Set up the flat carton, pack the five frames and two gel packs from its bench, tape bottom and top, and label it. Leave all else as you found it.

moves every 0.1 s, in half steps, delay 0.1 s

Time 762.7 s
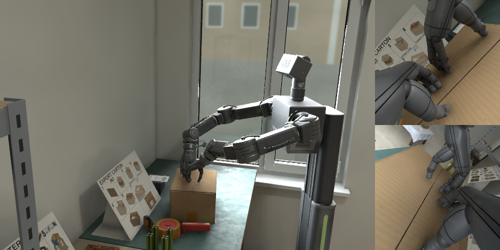C515 R509681686499600499485499401081t513489603i518589604m504590605r490590602l476588586e562621759 L515681663500600500597500477031t512481604i517438605m504437605r489436602l477434591e563615589

hold
R498492500t500505501i500495501m500494500r500495500l500496502 L504496500t501502500i501497500m500498500
R496472500t500511501i500490501m500489500r500489500l500492504 L510476500t501503500i501496500
R492442502t500507502i500496501m500496500r500494500l500495502 L516448498t501504500
R488412502t500512502i500494501m500496500r500494500l500496502 L524418498m499499500
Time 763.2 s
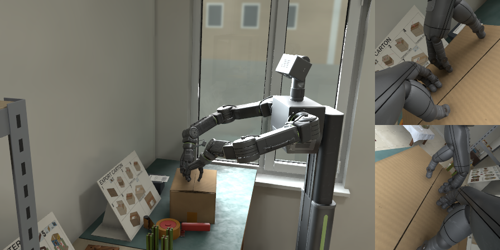C515 R508678686500600500485499401072t513497605i518581606m504582605r490581602l476582589e562619760 L515678663500600500597500477034t512482604i518435605m504435605r489436602l477434591e563614588

R488392504t500519501i499491501m500495500 L530402498t501505500
R484384504502504498500t500519500i499489501m500493500e488444500 L532392498i500501500m499502500
R478392514504518492500t500495498i500501499m499497500e488442498 L528404496t500500501m500501500
R468408528510538486500t500493499i500503499m499498500e490440498 L520428496t500493500i499503500m500501500
R462430544514558480500t500487499i501506499m500501500e492446498 L514452496t500489499i499505500m501501500
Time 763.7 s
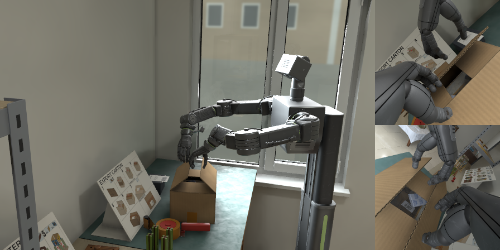C515 R504658688503600502478502403059t513506605i517576606m503578605r490579602l476580590e560609761 L520660662500600500597500477037t513485605i518435605m503436605r489436602l477434591e564604584

R460446552518572478500m500501500e494446498 L512470498502502498500t499500500i500501500
R464462556520578478500 L508476498t500504500
R468474556520580480500 L508482498i500498500
R474488556522582482500 L506486496502500500500t500503500
R478500556522582486500
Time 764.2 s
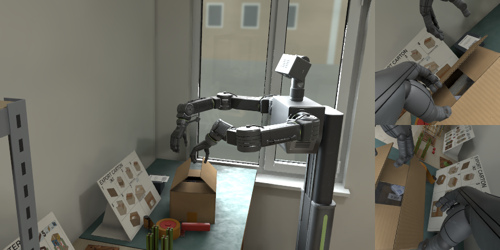C515 R497651699521598508435520427066t513500605i518579606m503579605r490579602l476580590e559600761 L521655662501600501597500476036t513485604i518437605m504436605r489436602l477434591e564602583

R484510552520576488500 L504494498
R490514544516564492500
R494514532512546496500
R498508518508528498500e500488496
Re498490494
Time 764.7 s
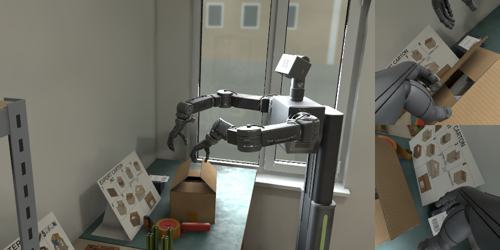C515 R495653707530595508413530461066t513500605i518579606m503579605r490579602l476580590e559597761 L521654662501600501597500476036t513485604i517436605m504436605r489436602l477434591e564601583

hold
hold
hold
hold
B500502500
B500506500
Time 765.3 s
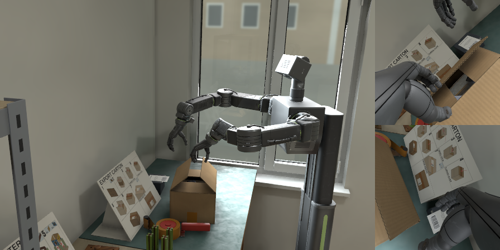C515 R494653707530595508413531463066t513500605i518579606m503579605r490579602l476580590e559596761 L521654662501600501597500476036t513485604i517436605m504436605r489436602l477434591e564602582

B500513500
B499521499
R504498492 B499529499
B499535499
B499541499
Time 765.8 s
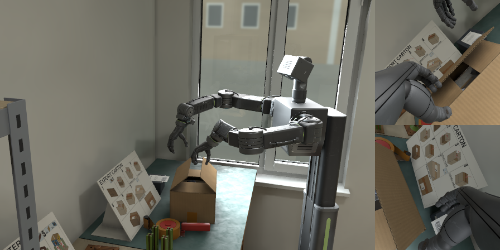C515 R496653695530595508412531463066t513500605i518579606m503579605r490579602l476580590e560596749 L522654650501600501597500476036t513485604i517436605m504436605r489436602l477434591e565602570

B499547499
B499553499
B498557498
B498561498
B498565498
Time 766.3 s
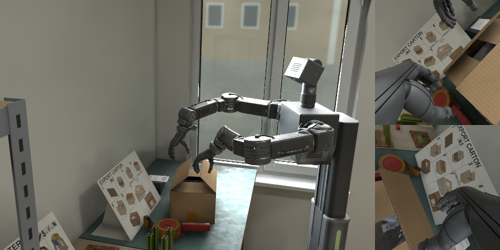C515 R498653668530595508412531463066t513500605i518579606m503579605r490579602l476580590e563596721 L524654622501600501597500475036t513485604i517436605m504436605r489436602l477434591e567602542

B498568498
B498569498
B498570498
B498571498
B498571498
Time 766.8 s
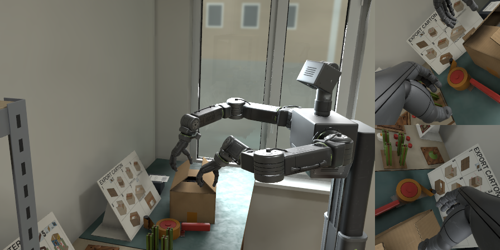C515 R501653632530595508412531464066t513500605i518579606m503579605r490579602l476580590e566596684 L527654586501600501597500475036t513485604i517436605m504436605r489436602l477434591e569602506

B498569498
B498567499
B498565499
B499562498
B499558498
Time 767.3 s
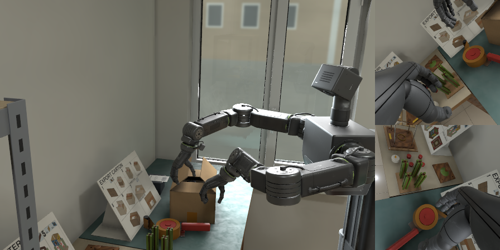C515 R503653597530595508412531465066t513500605i518579606m503579605r490579602l476580590e569596650 L529654551501600501597500474036t513485604i517436605m504436605r489436602l477434591e570602471

B499553499
B498548499
B499542499
B499536499
B499529499
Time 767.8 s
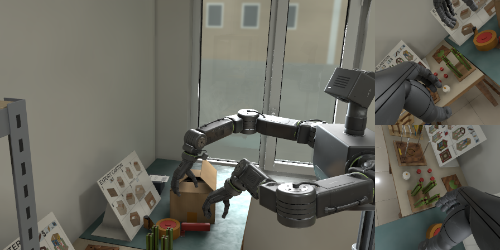C515 R505653573530595508412531465066t513500605i518579606m503579605r490579602l476580590e571596625 L530654527501600502596500474036t513485604i517436605m504436605r489436602l477434591e571602447

B499522499
B500515499
B500508500
hold
hold
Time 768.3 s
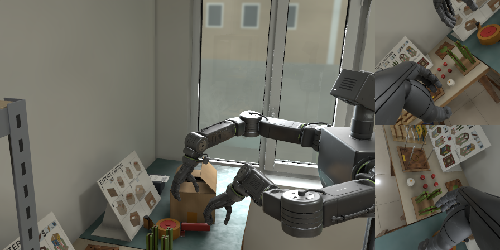C515 R505653566530595508412531465066t513500605i518579606m503579605r490579602l476580590e571596618 L530654520501600502596500474036t513485604i517436605m504436605r489436602l477434591e571602440

hold
hold
hold
R502500498500502500500
R500510508504514500500 L500502498
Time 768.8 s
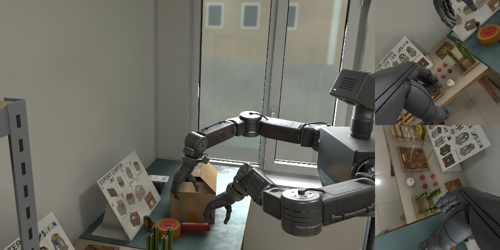C515 R505653567530595507412531465066t513500605i518579606m503579605r490579602l476580590e571596618 L530654521501600501596500474036t513485604i517436605m504436605r489436602l477434591e571602440

R500524520508528498500 L498506500
R502538534512546498500 L498508500
R504552544516560498500 L498508500
R508562550518570500500 L498506500
R510570554518574502500 L498506500
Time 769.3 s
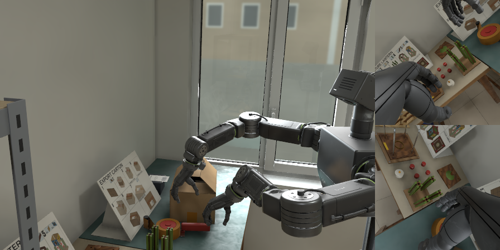C515 R505661573534594505406534495066t513500605i518579606m503579605r490579602l476580590e571598618 L529656521501600501596500474036t513485604i517436605m504436605r489436602l477434591e571602440

R514578558518576504500e496520496 L500508500
R516584560518576508500 L500510502
R518590562518576510500 L500510502
R518596566518576512500 L498510502500498502500
R518598570516576514500 L498510500
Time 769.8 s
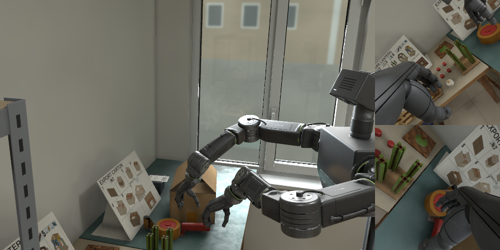C515 R507677585531595499416528546066t513500605i518579606m503579605r490579602l476580590e571603618 L529658521501600501596500474036t513485604i517436605m504436605r489436602l477434591e571603441

R518600574514576518500 L498508500
R518598580512574520500e500554492 L500508500498500500500
R516596584512574522500e502554490 L500506500
R512592590510574526500e504554490
R508586592510572528500 L502504500498500500500
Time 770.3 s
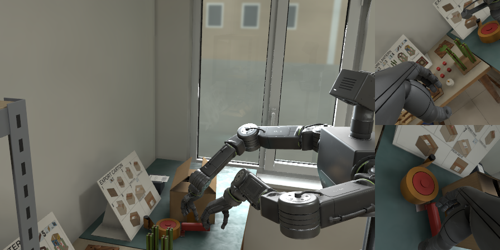C515 R509697600517598495447514584066t513500605i518579606m503579605r490579602l476580590e572613618 L528659521500600500597500474036t513485604i517436605m504436605r489436602l477434591e571604442

R504570584508562526500
R504552568506548522500 L504500500
R502532544504530514500
R502514522502516508500
R502504508
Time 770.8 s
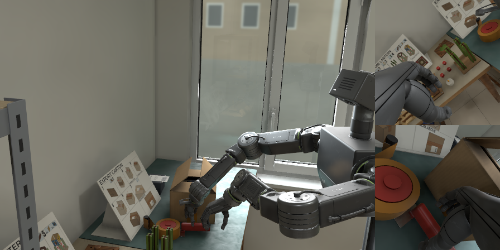C515 R509708613502600495474505596066t513500605i518579606m503579605r490579602l476580590e573620617 L528660521500600500597500474036t513485604i517436605m504436605r489436602l477434591e570604442

hold
hold
R500516502t500502500i500499500m500497500r500498500l500492502
R498534506t500508500i500493500m500492500r500492500l500486502
R496554508t500511500i500489500m500488500r500489500l500484502
R496562506502500502500t500511500i500489500m500488500r500489500l500487500
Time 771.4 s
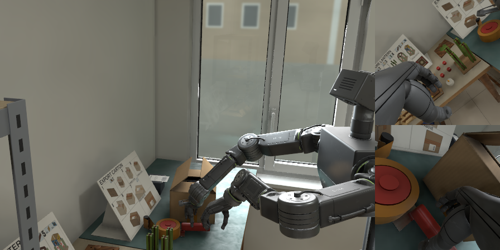C515 R508711613502600495475505597058t513504605i518575606m503574605r490575602l476570592e573624614 L528660521500600500597500474036t513485604i517436605m504436605r489436602l477434591e570604442

R498558506t500510500i500490500m500488500r500488500l500488500
R500548502t500510500i500489500m500488500r500488500l500489500
R502530500t500510500i500488500m500488500r500488500l501495500
Rt500510500i500487500m500489500r500488500l501495500
Rt500511500i500499500m500494500r500494500
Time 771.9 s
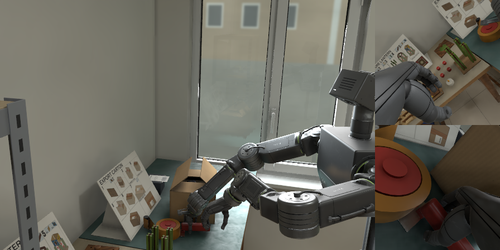C515 R507721615501600496475504597025t513519605i518559606m503555606r490556603l477555592e573631608 L528660521500600500597500474036t513485604i517436605m504436605r489436602l477434591e570604442

Rt500502499i499497499m500499499r500494500l500496500
Rt501513495i499492497m500498498l500498500
Rt502523490i499483494m500494496
Rt503529487i499481493m501492496
Rr500496498
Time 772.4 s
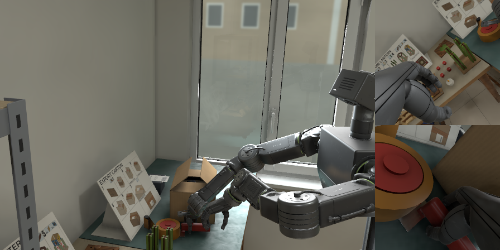C515 R508721614501600496475504597012t514528603i517554605m503551604r490550603l477551592e573631608 L528660521500600500597500474036t513485604i517436605m504436605r489436602l477434591e570604442

Rt501521490i500482493m500495498r500495498l500497499
Ri500481494m500496500
Ri500481493
R502492498t501522489m500497500
R502476498t502521491i502485495l501498500
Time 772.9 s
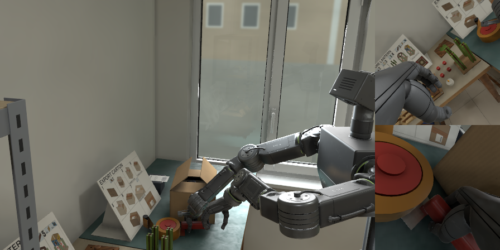C515 R508721614501600496475504597003t513531602i515550604m504544602r490545601l476550591e573631608 L528660521500600500597500474036t513485604i517436605m504436605r489436602l477434591e570604442

R502460498t501518493i502487496m500499500l502498500
R502448498t501516494i502489497m500501500r500500501e498462526
R504444498t499513495i500490497e496458526
R504448500t499509497i500491498m500502501l500499500
R504458500t499506498i499492498r500499500
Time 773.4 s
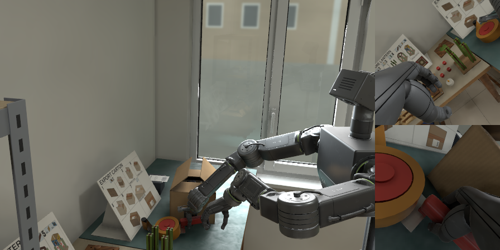C515 R507714614501600496475504597005t513531603i518552605m504544602r490545602l478548592e573624613 L528660521500600500597500474036t513485604i517436605m504436605r489436602l477434591e570604442

R504470500
Rt500505499i499493498m500501501
Rt500507498i500491497m500499500
Rt501507498i500491498r500499500
R502496498m500499500
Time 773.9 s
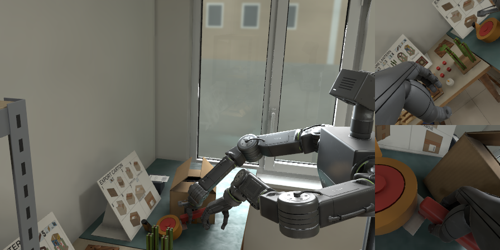C515 R508710615501600496475504597006t512530603i518551605m504545604r490544602l477548592e573622615 L528660521500600500597500474036t513485604i517436605m504436605r489436602l477434591e570604442

hold
Rt501506499i499493498
Rt501504499m500501500
Rt502514497i499487495m501489493r501491495l504490496
Rt506526488m501488492r502488493
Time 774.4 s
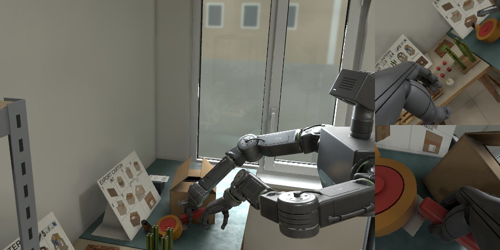C515 R508710614501600496475504597006t512529604i517551605m503543603r490542601l478546591e573622615 L528660521500600500597500474036t513485604i517436605m504436605r489436602l477434591e570604442

Rm501489492r502488493l504490495
Rm502490491r502489492l504491495
Rt503524488m501490491r501489491l504491494
Rm499490491r500490491l504491494
R502498500500502500500t500524489m499490491r500490491l503491493
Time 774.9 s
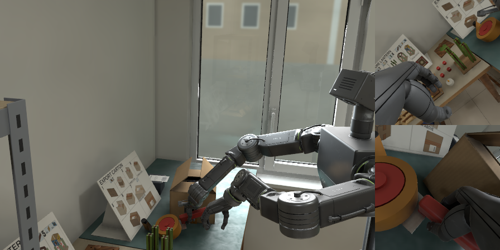C515 R508710614501600496474504597000t516531603i517548604m504534595r492530593l482535585e573622615 L528660521500600500597500474036t513485604i517436605m504436605r489436602l477434591e570604442

Ri500491497m498491490r501491491l503491493
hold
hold
R502496498500500500500
Lt513496501i501491500m500496501r500499500
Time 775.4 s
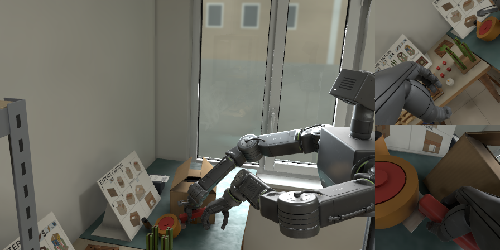C515 R508710614501600496475504597000t516531603i518548604m504533593r492527590l482532583e573622615 L528660521500600500597500474036t513485604i517436605m504436605r489436602l477434591e570604442

Lt534477494i502473497m499483502r500490501l499497500
Lt544459481i504453485m499460498r499476499l496487497
Lt532445467i504457480m500448487r497453487l493475491
Lt503444461i503471481m501457483r497456483l491469484
Lt490463473i502486487m501476486l493476484
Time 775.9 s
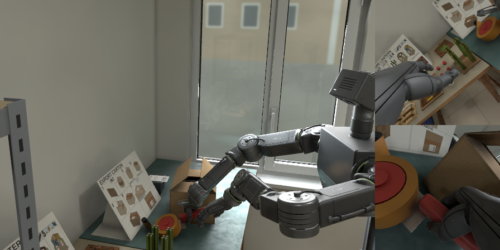C515 R507710614501600496475505597000t516531603i518548604m504533593r492527590l483532583e573622615 L528660521500600500597500474033t561432575i522387589m503385597r487393595l470411584e570604442

Lt487481487i501493493m500491492r499486488
Lt493496499m500493493r499495494l499494493
R504496500 Lt497498500r499496495
R504482500
R504466500
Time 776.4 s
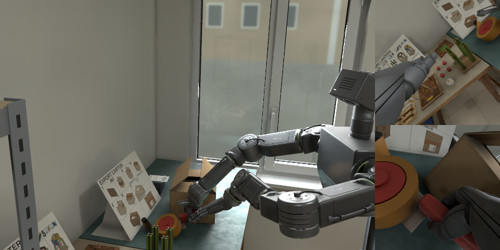C515 R508709614501600496475504597000t516531603i518548604m504533593r492527590l483532583e573622616 L528660521500600500597500474025t548413563i523380582m504372586r485379582l467397571e570604442

R502446498
R502430498
R498418498500494502500 L502498500506494496500
R496414496502488504500 L498500500512486488500
R490414494504480506500e506450526 L494500502518474480500
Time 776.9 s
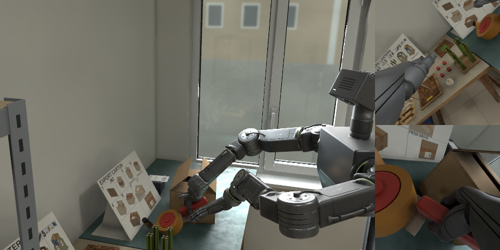C515 R507697615501600496473504596000t515531603i518548604m504533593r492525588l483530581e574615621 L528660522502600502597498477024t547413563i523380582m504372586r485378582l467397571e570605442

R484416494504472508500e508452526 L490502504524464472500
R482418494506468510500e508454524 L490502504528458468500
R480418496508464510500e514456526 L488502504530456466500
R480418496510464512500e510462522 L490502502530454464500
R480418498512464512500e514460522 L490502500528454464500
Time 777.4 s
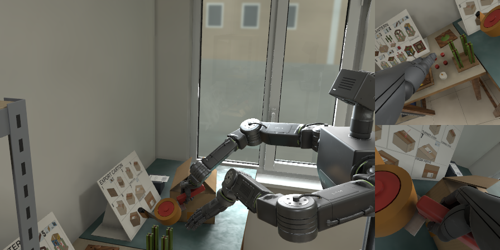C515 R503682614497600501453498588000t515531603i518548604m504533593r492525588l483530581e576605626 L526660523520595522598479501025t547413563i523380582m504372586r485378582l467397571e570608443

R480420500514466514500 L490502498528452464500
R480418502514466514500 L492502498526452462500e498496504
R480420502516466514500 L492504496524452462500
R480420504520466514500 L492504496524452462500
R478422506522468514500e512468512 L494504496522452460500
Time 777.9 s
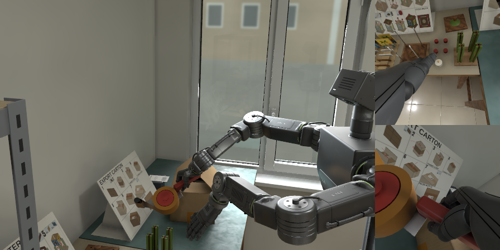C515 R498667615488599510435484574000t515531603i518548604m504533593r492525588l483530581e580599631 L524661524531582547585453525025t547413563i523380582m504372586r485378582l467397571e570609444

R478424508524468516500 L496506494522452460500
R478424510526470516500 L496506494520452460500
R480426512528470516500 L498506494520454460500e500510504
R480428514530470514500 L500508494520454458500e498500504
R480430516532470514500 L502506494520454458500
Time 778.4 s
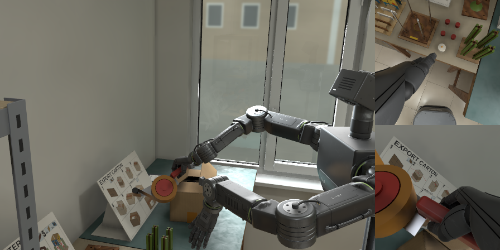C515 R493653618476594524423466554000t515531603i518548604m504533593r492525588l483530581e583593633 L523662524533565568558429540025t547413563i523380582m504372586r485378582l467397571e570611444

R478432518534472514500 L502508496520454456500
R478434520536472514500 L502508496520454456500
R480438522538472514500 L504508498520456456500
R480440524538474514500 L506508500518456456500
R480444524540474512500 L506506502518456456500
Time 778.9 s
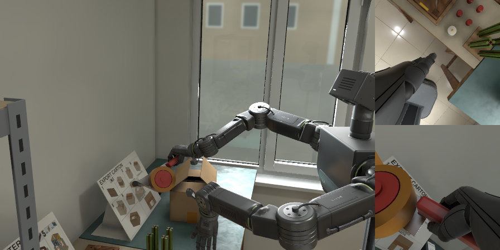C515 R488641623462583540419449528000t515531603i518548604m504533593r492525588l483530581e586591636 L523663525526545585521411541025t547413563i523380582m504372586r485378582l467397571e571615443

R482448526542476510500 L506504504520458454500
R482450526544476510500 L506504506520458454500
R482454526544478508500e506512508 L506502508522458454500
R482460528544478508500e510520512 L504500510520456456500
R484464528544480506500 L502498512522456456500
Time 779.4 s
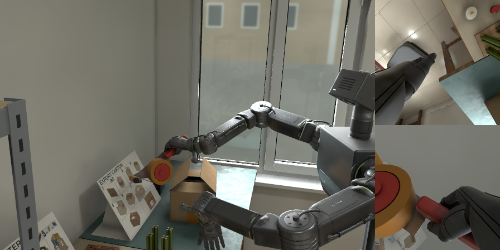C515 R483632629450566556419441498000t515531603i518548604m504533593r492525588l483530581e588591638 L523663527510527596481406529025t547413563i523380582m504372586r485378582l467397571e573620443

R486466530542480504500 L502496514522456456500
R486470528542480502500 L502496514522456456500
R486474526542482500500 L498492516522456456500
R488478524540482500500e502512504 L496492516522456456500
R490482524540482498500 L494490518522456456500
